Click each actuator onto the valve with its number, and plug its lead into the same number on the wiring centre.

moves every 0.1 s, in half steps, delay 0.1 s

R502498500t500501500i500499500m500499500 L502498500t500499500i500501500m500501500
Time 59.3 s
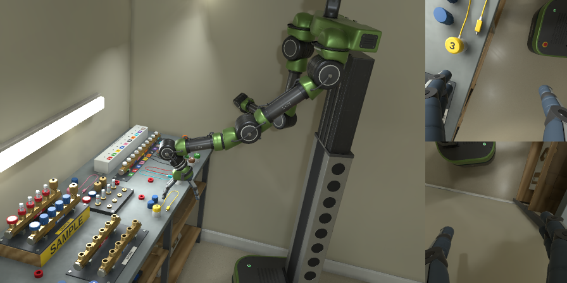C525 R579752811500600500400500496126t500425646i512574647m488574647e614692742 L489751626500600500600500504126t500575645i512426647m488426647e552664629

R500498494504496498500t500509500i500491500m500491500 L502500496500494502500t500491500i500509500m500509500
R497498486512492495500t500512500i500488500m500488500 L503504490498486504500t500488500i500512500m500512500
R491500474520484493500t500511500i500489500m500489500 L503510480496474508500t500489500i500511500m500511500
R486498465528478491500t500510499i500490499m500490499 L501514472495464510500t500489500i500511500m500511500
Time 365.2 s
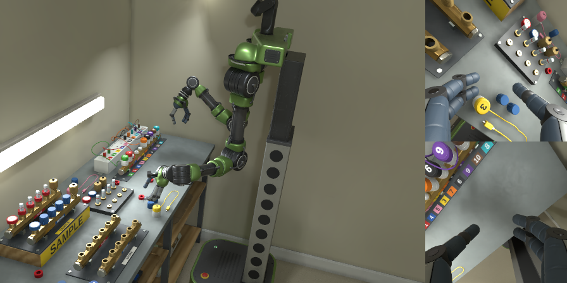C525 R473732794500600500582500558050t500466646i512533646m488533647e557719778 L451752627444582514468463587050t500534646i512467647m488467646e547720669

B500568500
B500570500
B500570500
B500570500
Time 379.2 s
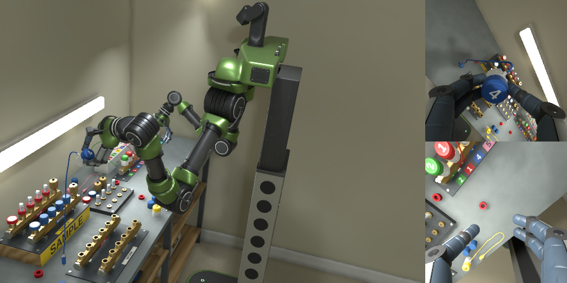C525 R455732726500600500582499557050t500466646i512533646m488533647e538719707 L420652520438577516453447571028t500522644i512478646m488478645e488692537

B500435500
B499432500
B499430501
B500430501
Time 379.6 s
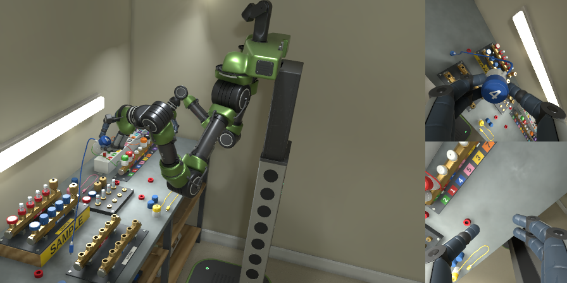C525 R462732751500600500582500558050t500466646i512533646m488533647e545719733 L427652546438577516453447571028t500522644i512478646m488477645e495692563

B500431500
B500433500
B500437500
B500443501
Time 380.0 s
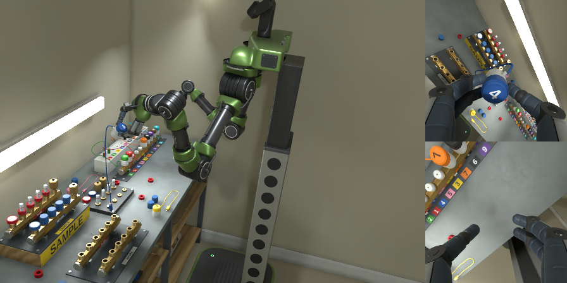C525 R469732779500600500582500558050t500466646i512533646m488533647e552719761 L435652574438577516453447571028t500522644i512478646m488478645e502692591

B500450500
B500458500
B500467500
B500478501
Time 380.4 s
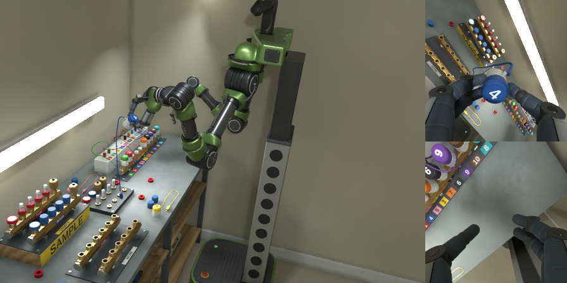C525 R475732801500600500582500558050t500466646i512533646m488533647e558719782 L441651596438577516453447571028t500522644i512478646m488478645e508692612

B500488500
hold
hold
hold
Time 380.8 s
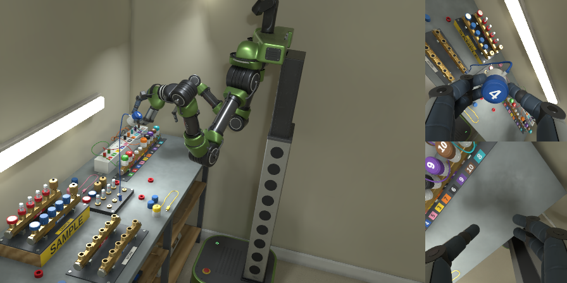C525 R476732807500600500582500558050t500466646i512533646m488533647e559719788 L442652602438577516453447571028t500522644i512478646m488478645e510692618

hold
hold
L504494508
hold
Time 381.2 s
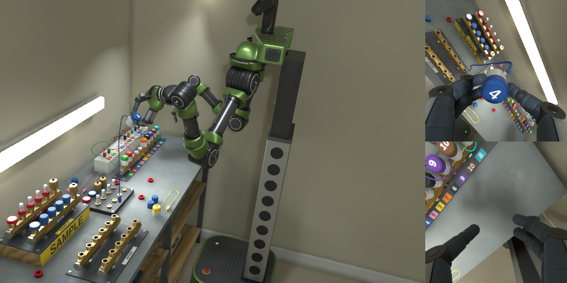C525 R476732806500600500582500558050t500466646i512533646m488533647e559719788 L442652600438577516453447571028t500522644i512478646m488477645e509692618

hold
hold
hold
hold
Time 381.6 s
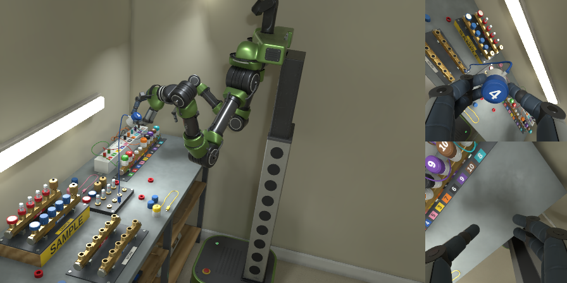C525 R476732806500600500582500558050t500466646i512533646m488533647e559719788 L442652601438577516453447571028t500522644i512478646m488477645e509692618

hold
hold
hold
hold
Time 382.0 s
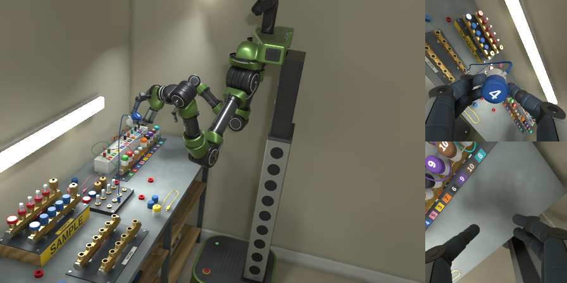C525 R476732806500600500582500558050t500466646i512533646m488533647e559719788 L442652601438577516453447571028t500522644i512478646m488477645e509692618

hold
hold
hold
hold
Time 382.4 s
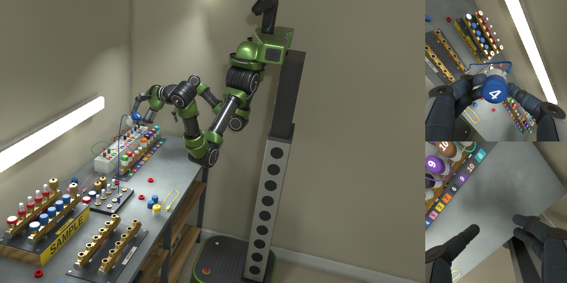C525 R476732806500600500582500558050t500466646i512533646m488533647e559719788 L442652601438577516453447571028t500522644i512478646m488477645e509692618

hold
hold
L505498528500506502500
L509500558498512504500
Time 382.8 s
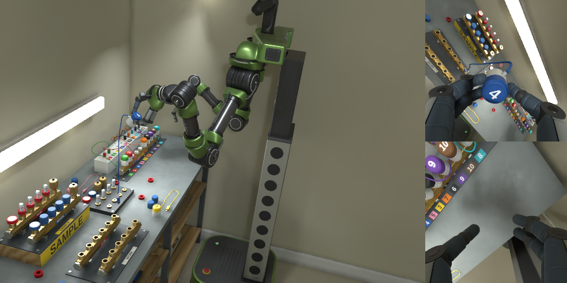C525 R476732806500600500582500558050t500466646i512533646m488533647e559719788 L442652601438577516453447571028t500522644i512478646m488477645e509692618

L511500598496522508500
L515502625496528508500
L515502641496532508500
L518502649496534508500
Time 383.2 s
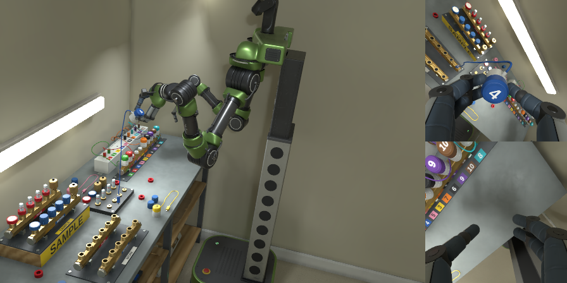C525 R476732806500600500582500558050t500466646i512533646m488533647e559719788 L443652615437575521463447576028t500522644i512478646m488478645e509695622

L518504651494536506500
L520504651494536504500
L520506651496538500500
L522506651496538496500
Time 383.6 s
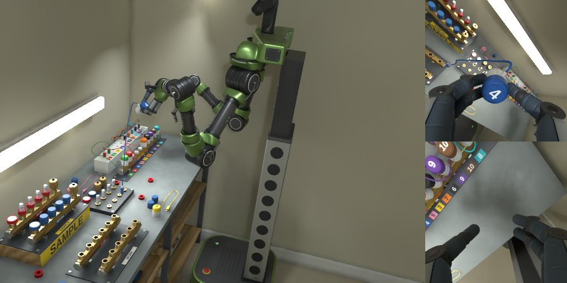C525 R476732806500600500582500558050t500466646i512533646m488533647e559719788 L445653638439574530479449583028t500522644i512478646m488478645e506700631

L524508651496538494500
L526508651498538492500
L528510651497538488500
L532512649499540486500
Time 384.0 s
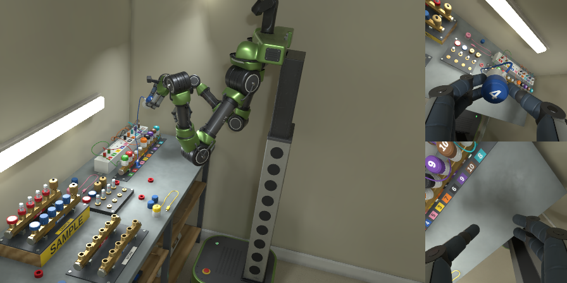C525 R476732806500600500582500558050t500466646i512533646m488533647e559719788 L448655662449576540495451587028t500522644i512478646m488478645e502702640

L534514648499540484500
L538516646499538482500
L540520644499538482500
L544522644499536480500
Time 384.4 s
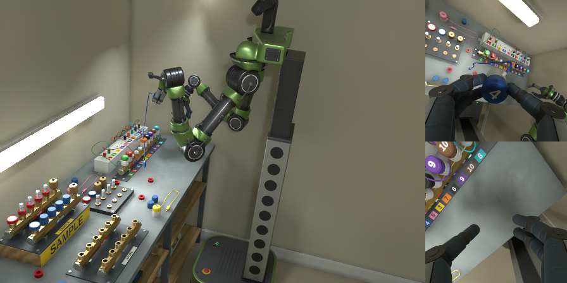C525 R476732806500600500582500558050t500466646i512533646m488533647e559719788 L453657685465580548508451587028t500522644i512478646m488478645e496703651

L548526642499534480500
L551528639499532480500
L557532637499530482500
L561536635497528484500
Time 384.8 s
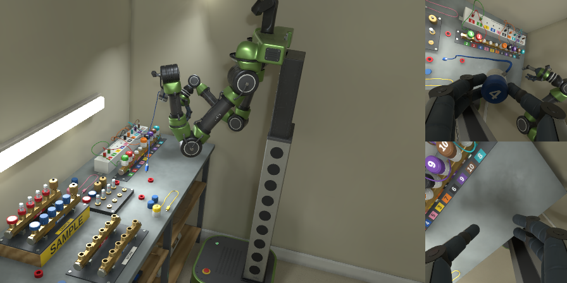C525 R476732806500600500582500558050t500466646i512533646m488533647e559719788 L460662707483584552519451585028t500522644i512478646m488478645e494705665

L565540633497524486500
L567542631495522488500
L571544628494518492500
L575546626492516494500
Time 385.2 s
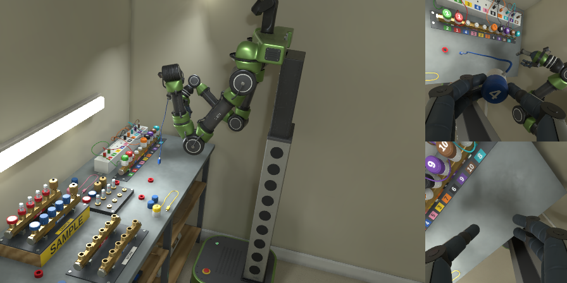C525 R476732806500600500582500558050t500466646i512533646m488533647e559719788 L469668727496586551526451583028t500522644i512478646m488478645e499708679

L579548622490512499500
L582548620488508501500
L584550618486506505500
L586550616484504509500
